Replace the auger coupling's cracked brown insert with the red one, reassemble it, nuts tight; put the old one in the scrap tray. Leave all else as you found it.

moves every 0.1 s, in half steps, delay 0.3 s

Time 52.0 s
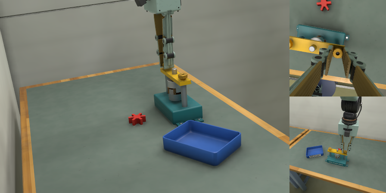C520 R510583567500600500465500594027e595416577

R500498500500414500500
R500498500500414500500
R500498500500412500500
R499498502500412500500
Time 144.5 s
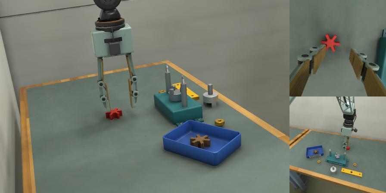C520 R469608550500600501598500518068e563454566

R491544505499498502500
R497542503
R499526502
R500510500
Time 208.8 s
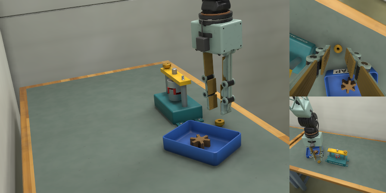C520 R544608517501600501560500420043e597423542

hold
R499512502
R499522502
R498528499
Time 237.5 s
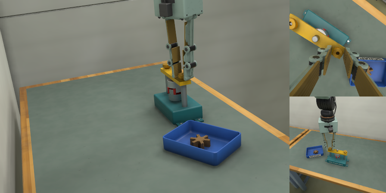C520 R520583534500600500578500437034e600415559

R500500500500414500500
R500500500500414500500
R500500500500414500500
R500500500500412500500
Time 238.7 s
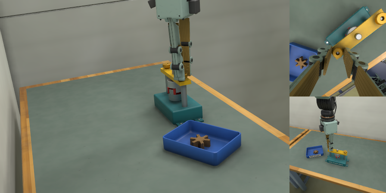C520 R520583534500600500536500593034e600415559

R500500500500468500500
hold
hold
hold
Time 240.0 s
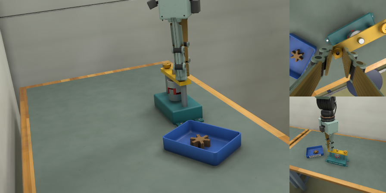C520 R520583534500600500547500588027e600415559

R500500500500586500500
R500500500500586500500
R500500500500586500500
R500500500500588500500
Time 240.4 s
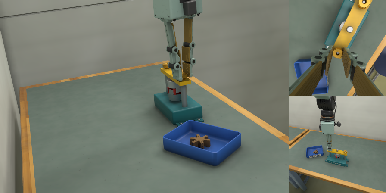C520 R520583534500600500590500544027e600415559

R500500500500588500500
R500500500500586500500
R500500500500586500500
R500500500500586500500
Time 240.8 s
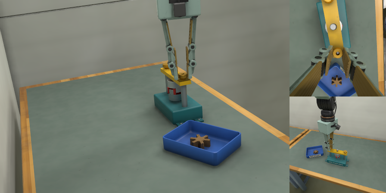C520 R520583534500600500599500484027e600415559

R500500500500588500500
R500500500500588500500
R500500500500586500500
R500500500500586500500
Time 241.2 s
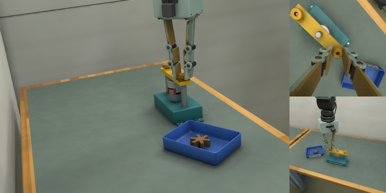C520 R520583534500600500571500429027e600415559

R500500500500588500500
R500500500500588500500
R500500500500586500500
R500500500500586500500
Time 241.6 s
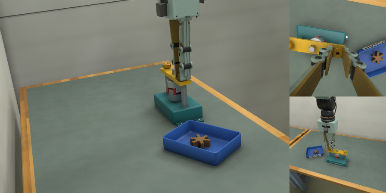C520 R520583534500600500516500401027e600415559

R500500500500588500500
R500500500500588500500
R500500500500586500500
R500500500500586500500
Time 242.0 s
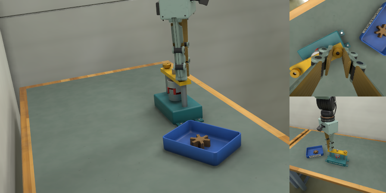C520 R520583534500600500455500411027e600415559

R500500500500588500500
R500500500500588500500
R500500500500586500500
R500500500500586500500
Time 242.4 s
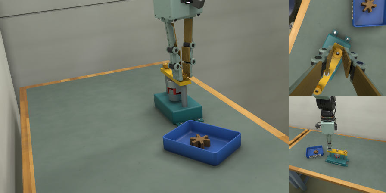C520 R520583534500600500411500454027e600415559

R500500500500588500500
R500500500500588500500
R500500500500586500500
R500500500500586500500
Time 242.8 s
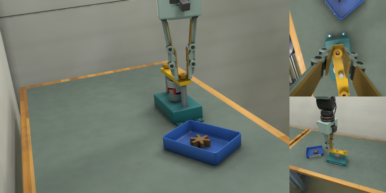C520 R520583534500600500401500514027e600415559

R500500500498586499500
R500500500498578499510
R500500500500546500507
R500500500500516500500
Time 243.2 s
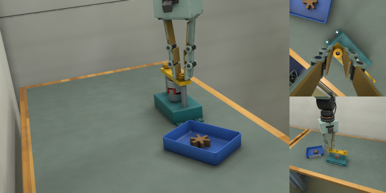C520 R520583534500600500428500569027e600415559

hold
hold
hold
R500500500500466500500
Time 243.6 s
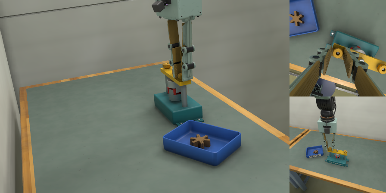C520 R520583534500600500451500587034e600415559

R500500500500432500500
R500500500500416500500
R500500500500414500500
R500500500500416500500
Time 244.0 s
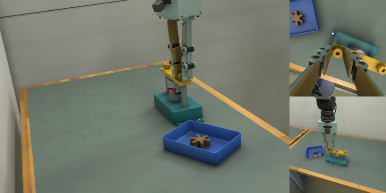C520 R520583534500600500438500578034e600415559

R500500500500416500500
R500500500500416500500
R500500500500414500500
R500500500500414500500
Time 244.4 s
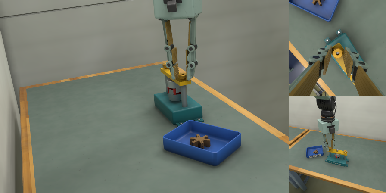C520 R520583534500600500404500529034e600415559

R500500500500416500500
R500500500500416500500
R500500500500416500500
R500500500500416500500
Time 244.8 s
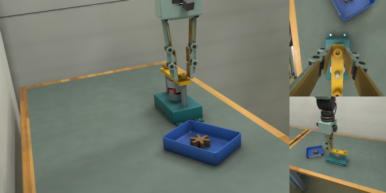C520 R520583534500600500405500468034e600415559

R500500500500416500500
R500500500500416500500
R500500500500416500500
R500500500500416500500
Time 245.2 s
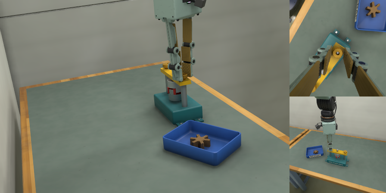C520 R520583534500600500440500420034e600415559

R500500500502416501500
R500500500502416501500
R500500500500416500500
R500500500500416500500
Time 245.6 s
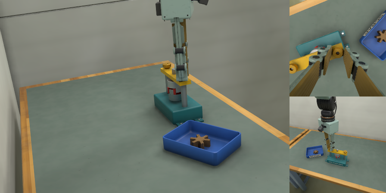C520 R520583534500600500496500400034e600415559

R500500500500416500500
R501500498500416500500
R500500500500416500500
R500500500500416500500
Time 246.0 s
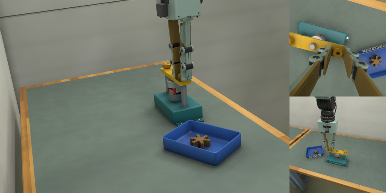C520 R520583534500600500554500416034e600415559

R500498500500416500500
R500500500500416500500
R500500500500416500500
R500500500500430500484
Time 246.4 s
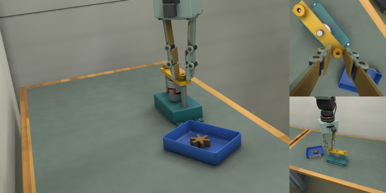C520 R520583534500600500592500461034e600415559

R500500500500462500500
hold
hold
hold
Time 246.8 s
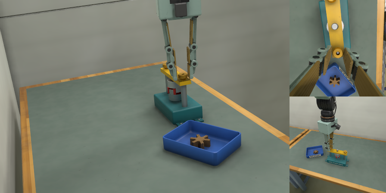C520 R520583534500600500599500514034e600415559

hold
R500500500500516500500
R500500500500548500500
R500500500500574500500
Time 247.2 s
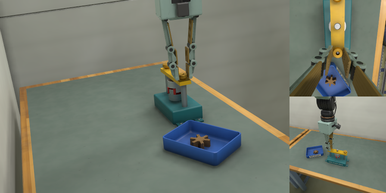C520 R520583534500600500599500515027e600415559

R500500500500584500500
R500500500500584500500
R500500500500584500500
R500500500500584500500
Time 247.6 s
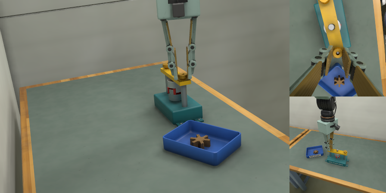C520 R520583534500600500598500478027e600415559

R500500500500584500500
R500500500500584500500
R500500500500584500500
R500500500500584500500
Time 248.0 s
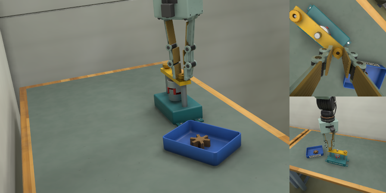C520 R520583534500600500568500426027e600415559

R500500500500584500500
R500500500500586500500
R500500500500586500500
R500500500500584500500
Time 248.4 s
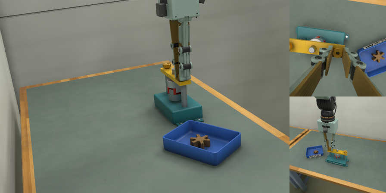C520 R520583534500600500514500401027e600415559

R500500500500584500500
R500500500500586500500
R500500500500580500500
R500500500500568500500
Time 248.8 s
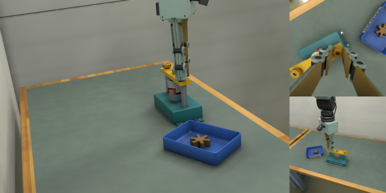C520 R520583534500600500455500411027e600415559

R500500500500562500500
R500500500500558500500
R500500500500556500500
R500500500500556500500
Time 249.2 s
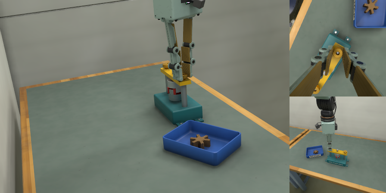C520 R520583534500600500416500445027e600415559

R500500500500556500500
R500500500500558500500
R500500500499544502500
R500500500499522502500
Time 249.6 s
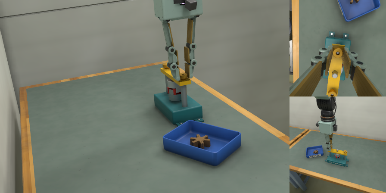C520 R520583534500600500402500481027e600415559

hold
R500500500501502498500
hold
hold
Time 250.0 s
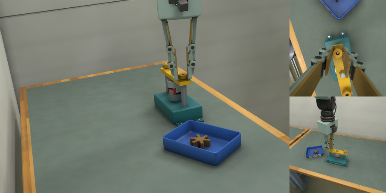C520 R520583534499600500400499506027e600415559

R500500500498502499500
R500500500498510499500
R500500500500522500500
R500500500502528501500
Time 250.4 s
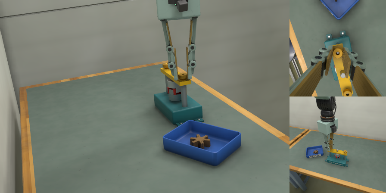C520 R520583534500600500400500507027e600415559

R500500500502526501500
R500500500500516500500
hold
hold
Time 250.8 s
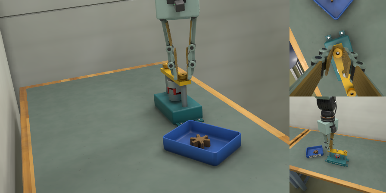C520 R520583534500600500402500521027e600415559

R500500500500502500516
hold
hold
hold
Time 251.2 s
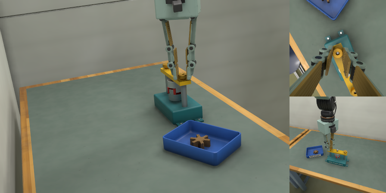C520 R520583534500600500403500525026e600415559

hold
hold
R500496500
R502476501
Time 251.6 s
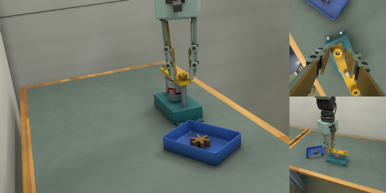C520 R520583534500600500403500525043e600415559

R504452502
R516428504
R527414509
R538406512
R542412513
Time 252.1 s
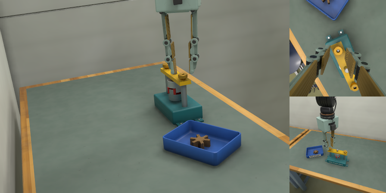C520 R522575535500600500403500525043e605410560

R535440510
R527466509
R514488504
hold
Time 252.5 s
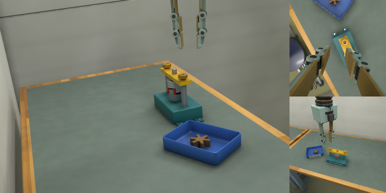C520 R529557537499600500403499525043e619400565

hold
hold
hold
hold
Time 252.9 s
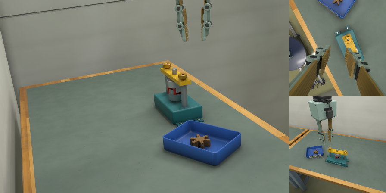C520 R531556537500600500403500525043e621399565

hold
hold
hold
hold
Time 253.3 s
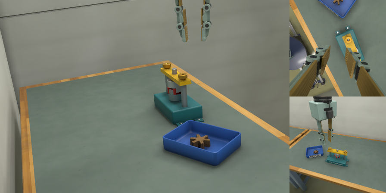C520 R531556537500600500403500525043e621400565

hold
hold
hold
hold
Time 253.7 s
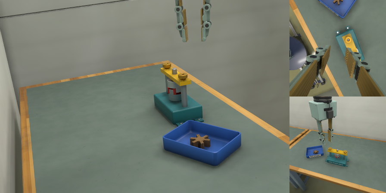C520 R531556537500600500403500525043e621400565

done
